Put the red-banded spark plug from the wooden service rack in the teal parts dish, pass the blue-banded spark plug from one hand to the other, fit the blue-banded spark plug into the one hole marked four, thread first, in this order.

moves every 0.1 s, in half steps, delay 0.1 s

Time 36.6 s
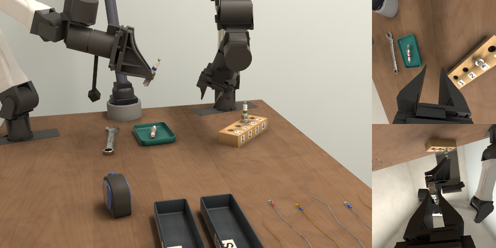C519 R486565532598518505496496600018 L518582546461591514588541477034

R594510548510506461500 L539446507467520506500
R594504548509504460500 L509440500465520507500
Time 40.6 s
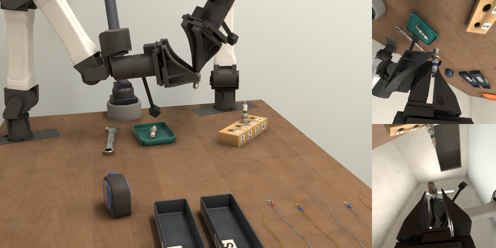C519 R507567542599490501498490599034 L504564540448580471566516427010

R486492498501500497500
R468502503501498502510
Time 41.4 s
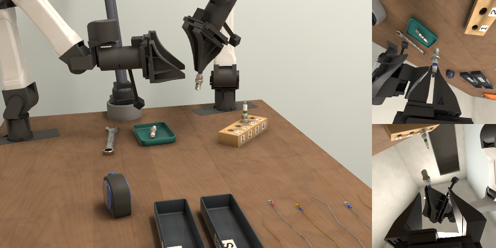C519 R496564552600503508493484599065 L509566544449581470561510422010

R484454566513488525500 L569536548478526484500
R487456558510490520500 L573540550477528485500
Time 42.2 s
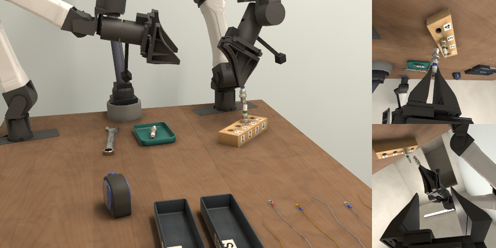C519 R493558564597520517488477597075 L535581557456583464531477408010

L516524501493506499500
L504514500496502500500
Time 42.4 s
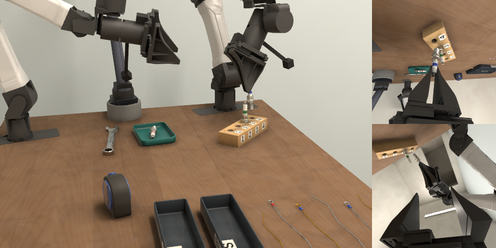C519 R493558564597520516489476596075 L538584558457583463528473408010

hold
hold
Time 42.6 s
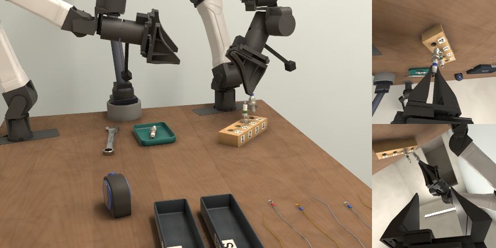C519 R493558564597520516489476596075 L539585558457583463527473408010

hold
hold
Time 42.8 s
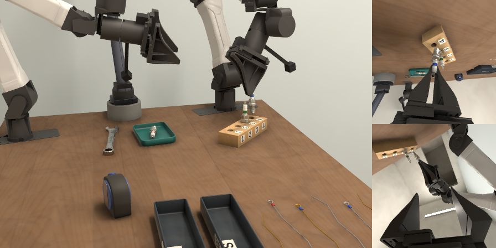C519 R493558564597520516489476596075 L539585558457583463527473408010

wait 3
L497504499495498503500
L496506502495496503500
L495508503494496501500
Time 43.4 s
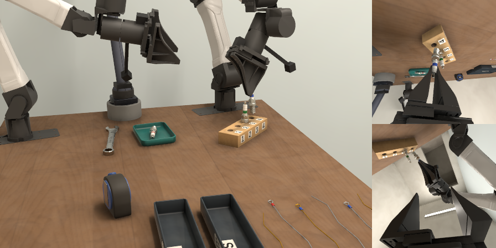C519 R493558564597520516489476596075 L539586558457582463528473408010

L496508502492496502500
L497508499
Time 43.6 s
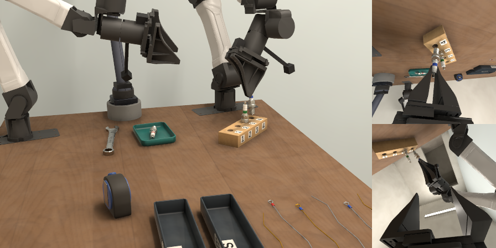C519 R493558564597520516489476596075 L538587559458582461529472409010

L497508499496500500500
L498508496
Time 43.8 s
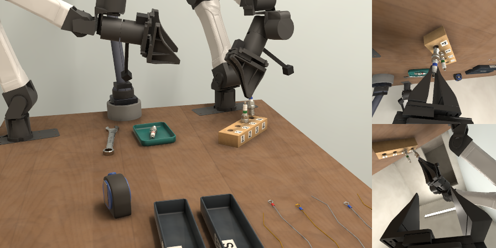C519 R493558564597520516489476596075 L538588559458581460530471409010

L498508501
L497508504498500501500
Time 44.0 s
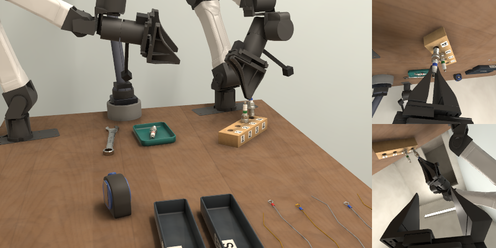C519 R493558564597520516489476596075 L538588559458581460530471409010

L495508507501500502500
L494508510
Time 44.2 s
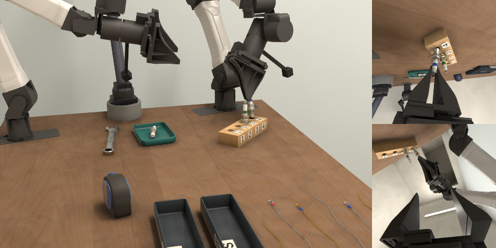C519 R493558564597520516489476596075 L538589560458581460530471409010

L493510513506500504500
L494510510516500505500
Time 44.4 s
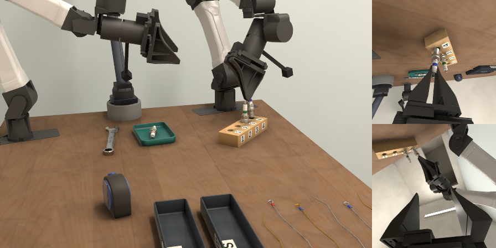C519 R493558564597520516489476596075 L538589560458581460529470409010

L496508506529500508500
L501508502534500510500
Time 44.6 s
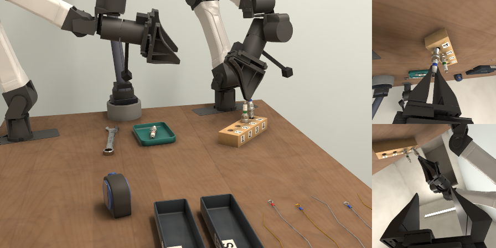C519 R493558564597520516488476596075 L538589559456583464530476408010

L502506499536500509500
L502506499532500506500
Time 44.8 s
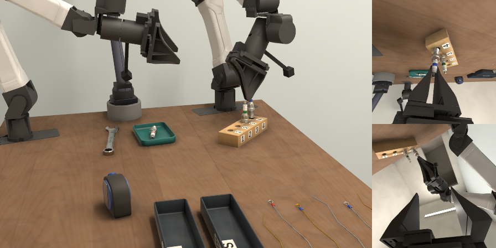C519 R493558564597520516488476596075 L538589558454584470530483406010

L503506496530500505500
L502514499
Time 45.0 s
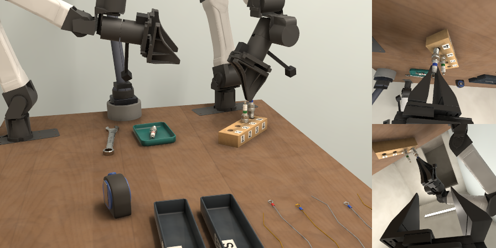C519 R493558564597520516488476596075 L538589558452585477530492405010

L502524499
L502532499
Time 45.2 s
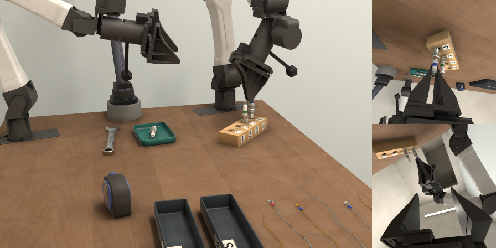C519 R493558564597520516488476596075 L538589557452585480531496405010

L502538499504502500500
hold
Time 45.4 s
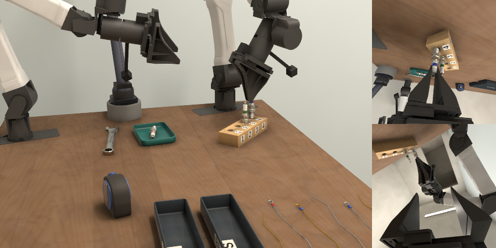C519 R493558564597520516488476596075 L538589557452585480531496405010

hold
L504528494502502499500
L503518487498504501500
L503508483496504500500
L502502479494504501500
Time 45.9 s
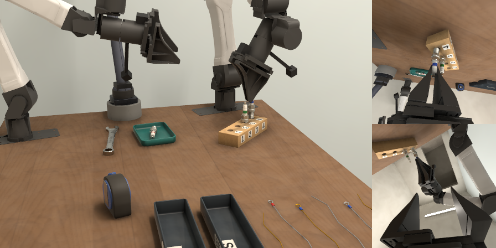C519 R493558564597519516488476596075 L538589557451585480531496405010

L500504482495502503500
L497506486497502504500
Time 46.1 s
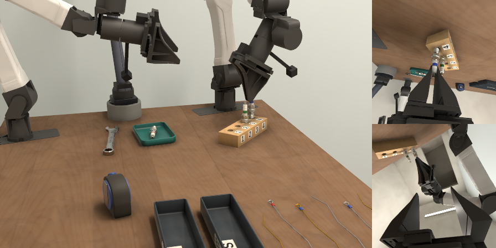C519 R493558564597519516488476596075 L538589557451585481531496405010

L496508484
L498510483
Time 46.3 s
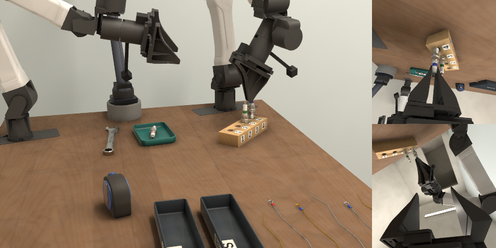C519 R493558564597519516488476596075 L538589557451585481531496405010

L499512485
L498514487
L499516489497502504500
L500518491
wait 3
L499504489496502502500
L499490489494502501500
L502474490493500499500
L503460492488500499500
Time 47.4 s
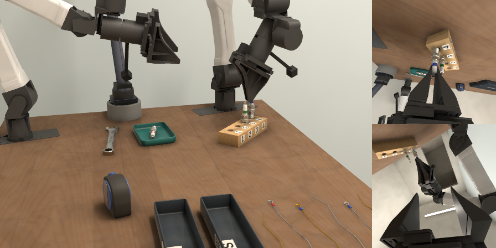C519 R493558564597519516488476596075 L538588557451585481531497405010

L502458495482500496500
L497466499475500495500
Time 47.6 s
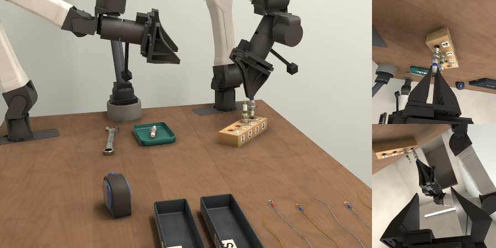C519 R493558564597519516488476596075 L539585557452585478531493405010

L496474502470502493500
L494484505470502493500
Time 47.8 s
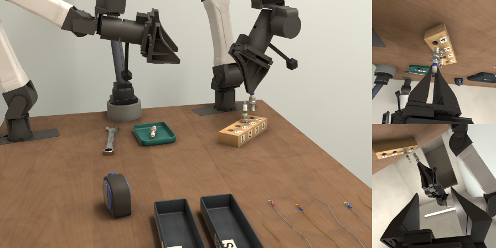C519 R493558564597519516488476596075 L539582557454584470531483406010

L495496507475502495500
L496506505480500497500
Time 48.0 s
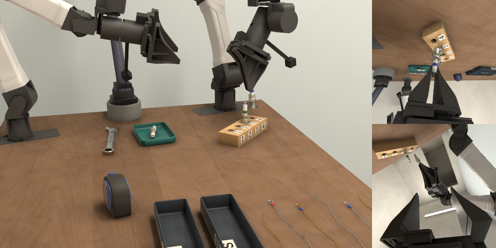C519 R493558564597519516488476596075 L538582557456582464530475408010

L496510502487500500500
L497510499
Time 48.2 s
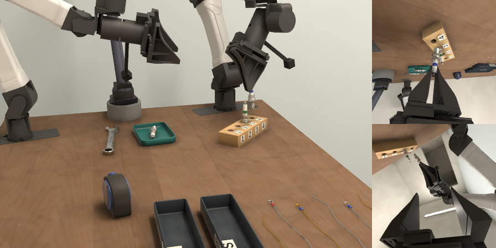C519 R493558564597519516488476596075 L538583558457581461530472409010

hold
L498502496
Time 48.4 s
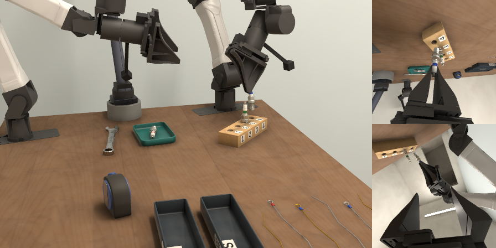C519 R493558564597519516488476596075 L538584558457581460530471409010

hold
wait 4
L498506496
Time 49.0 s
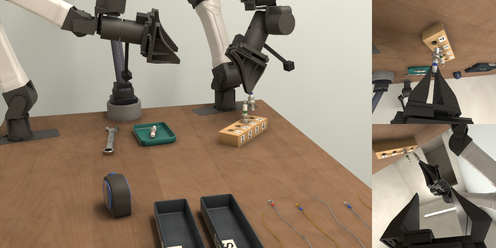C519 R493558564597519516488476596075 L538584558457581460530471409010

L497512499
L497516499494502501500
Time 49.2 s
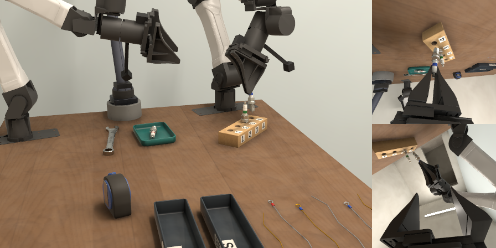C519 R493558564597519516488476596075 L538585559457581460530471409010

L497514499
L499512498
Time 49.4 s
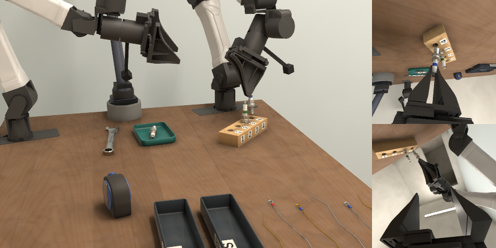C519 R493558564597519516488476596075 L538587559456581460529471409010

L499510498
L498508496
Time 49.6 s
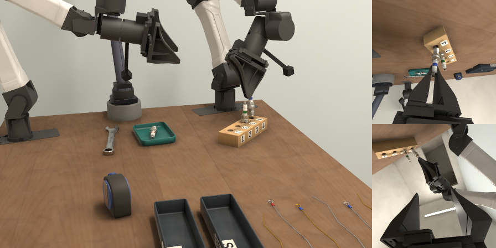C519 R493558564597519516488476596075 L538588559457581460529470409010

L496508497
L496506502498500501500
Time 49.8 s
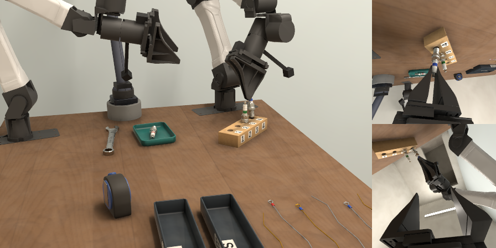C519 R493558564597519516488476596075 L538589559457581460529470409010

L494506505499500503500
L493506508502500504500
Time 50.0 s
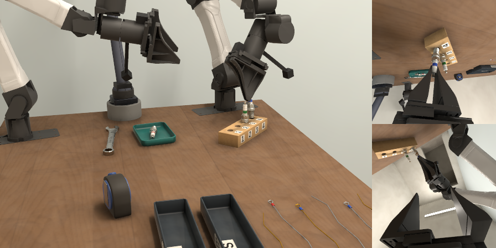C519 R493558564597519516488476596075 L538589560457581460529471409010

L491508513505500504500
L494508510516500505500
L496506505527498509500
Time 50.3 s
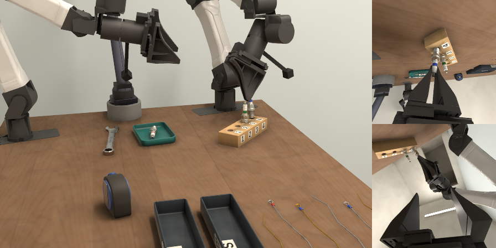C519 R493558564597519516488476596075 L538589559456581461529472409010

L498506501534498510500
L500504500534500510500
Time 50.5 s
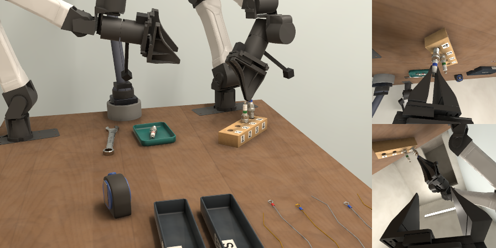C519 R493558564597519516488476596075 L538589559454583468530481407010

L501502497533500508500
L503504496530500507500
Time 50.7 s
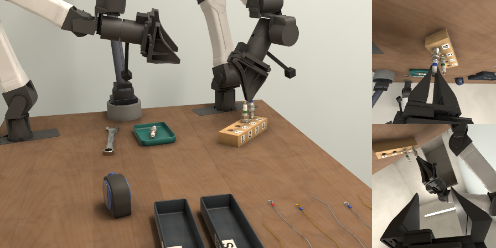C519 R493558564597519516488476596075 L538589558452584474530488405010

L502512499
L501522502
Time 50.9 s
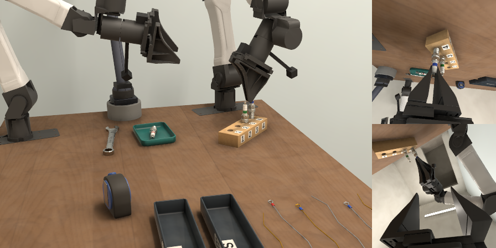C519 R493558564597519516488476596075 L538590557450584481530497405010

L501522502504500500500
L501524502502500499500
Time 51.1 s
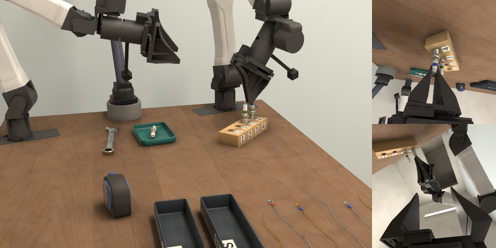C519 R493558564597519516488476596075 L538591556450584481530497405010

L501518502
hold
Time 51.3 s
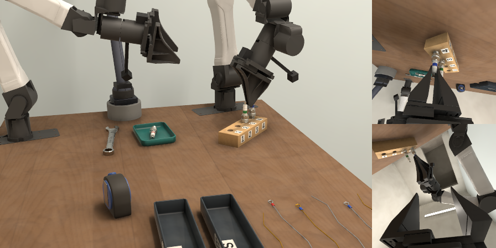C519 R493558564597519516488476596075 L539593556450584481530497405010

hold
hold
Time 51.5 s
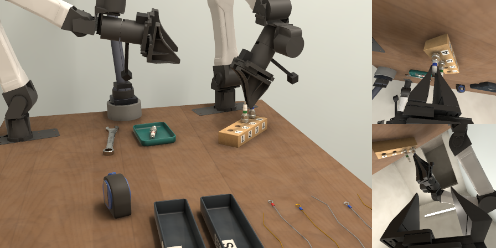C519 R493558564597519516488476596075 L539593556450584481531496405010

L499510503
L499512503
L497514504
L497518504
hold
hold
L500500500500500500500
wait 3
L501502497500500500514
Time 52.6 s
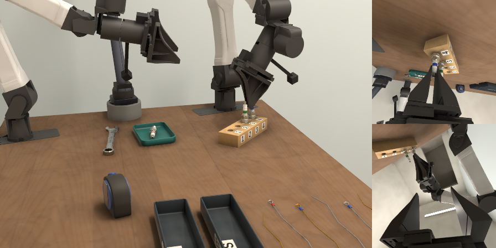C519 R493558564597519516488476596075 L539593556450584481531497405010

hold
hold
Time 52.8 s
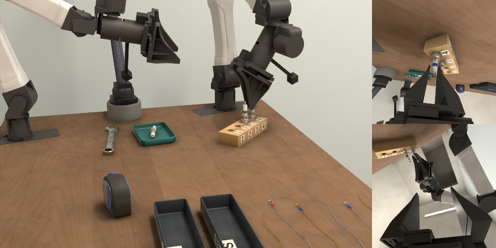C519 R493558564597519516488476596075 L539593556450584481531497405024

hold
L500500500
L503498501
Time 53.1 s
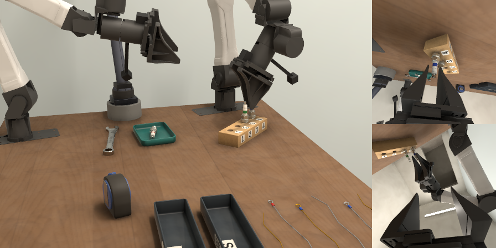C519 R493558564597519516488476596075 L539593557450584481531497405024

L507494501
L514480502
L523462502499500498500
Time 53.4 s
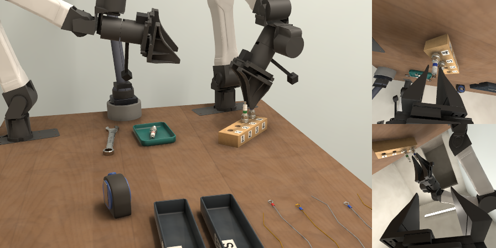C519 R493558564597519516488476596075 L539593557450584481531497405024

L535450498497496495500
L547448492494494492500
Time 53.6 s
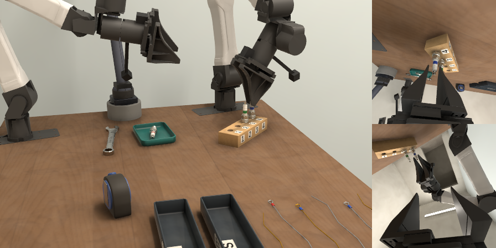C519 R493558564597519516488476596075 L542588557451585480532496405024

L560450481490492485500
L570450471486490480500
